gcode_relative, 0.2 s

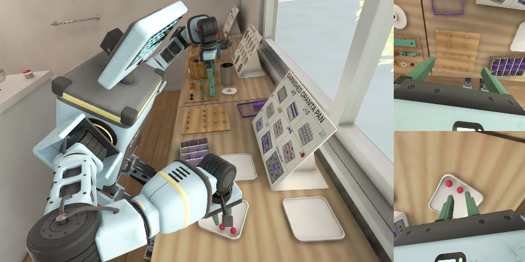R 468 -297 65, 0 1 -100, -86 -52 0, 27. L 391 301 257, 1 0 -100, 0 -100 0, 110. Base. Camera 527 -634 659, -21 77 -60, 98 16 -13

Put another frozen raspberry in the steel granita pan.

T1 G91 G1 X-1.1 Y-0.3 Z-11.0
